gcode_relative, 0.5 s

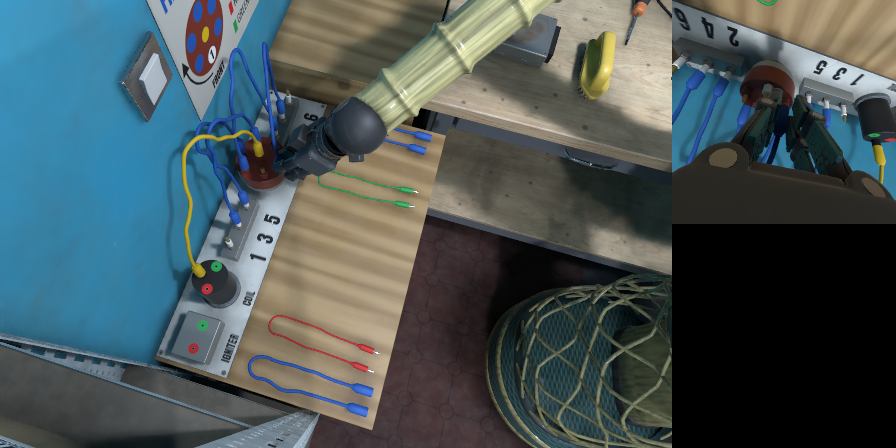R 965 -189 164, 55 -8 -83, 14 99 0, 17. Camera 827 220 953, 4 -36 -93, -99 -15 2

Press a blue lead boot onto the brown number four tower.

G91 G1 X33.4 Y0.3 Z-3.5 A-0.2 B-0.2 C-0.2 S0.0
